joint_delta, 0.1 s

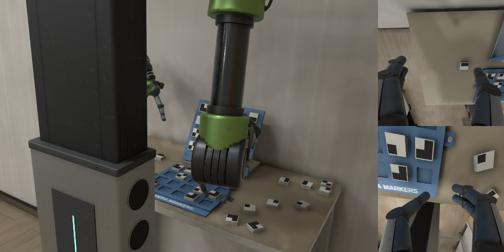R joints -15 -22 110 40 -87 90, 297 -88 63, 1 1 -100, 23 -97 -1, 43, tips 0 -30 145, 12 29 146, -12 30 146. L joints 25 37 54 36 -110 65, 613 400 158, -1 0 -100, -13 -99 0, 126, tips 0 75 145, 12 -74 147, -12 -74 147. Torso joints 775. Base. Camera -629 -540 632, 81 49 -32, 52 -85 3

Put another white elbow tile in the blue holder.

R628482500481395356501i500500500m500500500 L500501498499501500500 B500500500
